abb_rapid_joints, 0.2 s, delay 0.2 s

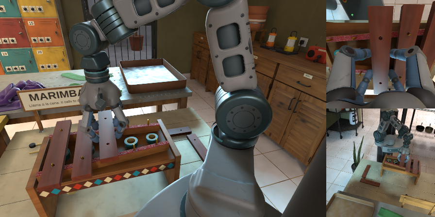R joints 62 -99 12 109 1 59 14, 421 68 964, 0 -1 -100, 92 39 0, 64, tips 0 -42 156, 41 0 157, 0 41 157, -42 0 157. Torso joints 582. Base. Camera -37 239 1302, 66 -57 -49, -64 -77 2
MoveAbsJ [61.6,-99.1,12.2,108.8,0.6,59.3,14.3], vmax, fine, tool0;
g_MoveTo 63.8;
Set_thumb [0.0,-41.7,156.5];
Set_index [41.2,0.0,156.9];
Set_middle [0.0,41.2,156.9];
Set_ring [-41.6,0.0,156.8];
Set_torso [582.2];
Set_base [0.0,0.0,0.0];

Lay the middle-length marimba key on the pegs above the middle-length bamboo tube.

MoveAbsJ [61.9,-99.2,12.1,109.2,0.4,58.7,14.2], vmax, fine, tool0;
g_MoveTo 48.9;
Set_thumb [0.0,-31.9,154.1];
Set_index [23.8,0.0,151.4];
Set_middle [0.0,23.9,151.4];
Set_ring [-24.1,0.0,151.3];
